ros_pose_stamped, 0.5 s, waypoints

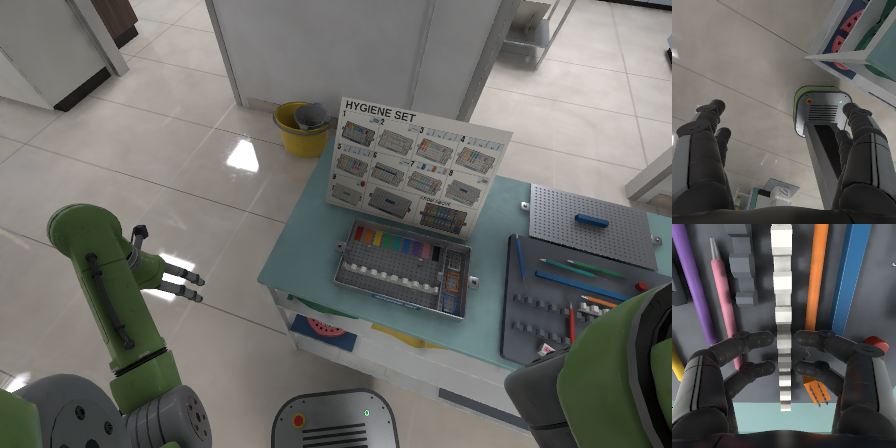R 231 -752 884, 0 0 -100, 92 -40 0, 19, tips 18 -17 130, 18 18 130, -18 18 130, -18 -18 131. L 382 334 988, 0 0 -100, 0 -100 0, 126, tips 18 74 147, 18 -74 147, -18 -74 147, -18 74 147. Base. Head -6 57. Camera 101 -10 1642, 54 -5 -84, -10 -100 0
right_pose: {position: {x: 0.2306, y: -0.7522, z: 0.8841}, orientation: {x: -0.836, y: -0.549, z: 0.000, w: 0.001}}
right_gripper: {position: 0.0191}
right_thumb: {thumb_x: 0.0184, thumb_y: -0.0172, thumb_z: 0.1304}
right_index: {index_x: 0.0184, index_y: 0.0179, index_z: 0.1303}
right_middle: {middle_x: -0.0184, middle_y: 0.0179, middle_z: 0.1303}
right_ring: {ring_x: -0.0184, ring_y: -0.0179, ring_z: 0.1305}
left_pose: {position: {x: 0.3815, y: 0.3336, z: 0.9878}, orientation: {x: -1.000, y: 0.000, z: 0.001, w: 0.001}}
left_gripper: {position: 0.1261}
left_thumb: {thumb_x: 0.0184, thumb_y: 0.0740, thumb_z: 0.1466}
left_index: {index_x: 0.0184, index_y: -0.0741, index_z: 0.1465}
left_middle: {middle_x: -0.0184, middle_y: -0.0741, middle_z: 0.1465}
left_ring: {ring_x: -0.0184, ring_y: 0.0741, ring_z: 0.1465}
base: {forward: 0.0000, left: 0.0000, turn_left: 0.000}
head: {pan: -0.099, tilt: 1.000}

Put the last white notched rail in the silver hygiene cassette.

right_pose: {position: {x: 0.2304, y: -0.7521, z: 0.8833}, orientation: {x: -0.836, y: -0.549, z: 0.001, w: -0.002}}
right_gripper: {position: 0.0088}
right_thumb: {thumb_x: 0.0184, thumb_y: -0.0139, thumb_z: 0.1305}
right_index: {index_x: 0.0184, index_y: 0.0129, index_z: 0.1303}
right_middle: {middle_x: -0.0184, middle_y: 0.0130, middle_z: 0.1303}
right_ring: {ring_x: -0.0184, ring_y: -0.0100, ring_z: 0.1306}
left_pose: {position: {x: 0.3817, y: 0.3340, z: 0.9878}, orientation: {x: -1.000, y: 0.000, z: 0.001, w: 0.000}}
base: {forward: -0.0002, left: -0.0004, turn_left: 0.000}
